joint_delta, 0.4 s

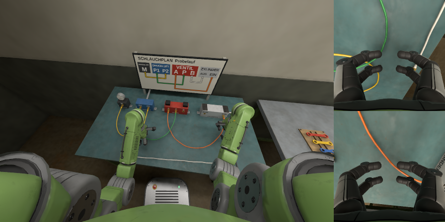R joints 27 -7 39 82 118 149 88, 434 -384 67, -1 0 -100, 100 6 -1, 30, tips 19 -23 131, 18 23 131, -18 23 130, -18 -23 131. L joints -8 -15 28 105 105 164 117, 400 151 67, 0 1 -100, -100 -5 0, 30, tips 19 23 131, 18 -23 131, -18 -23 131, -18 23 131. Torso joints 819. Base. Head 0 54. Camera 114 -5 776, 58 0 -81, 0 -100 0

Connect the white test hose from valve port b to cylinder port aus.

R499495503504498502499501t500499500i500500501m500500500r500500500 L502497500504501500499499t500501500i500501500m500500500r500500500 B430551460 E500500
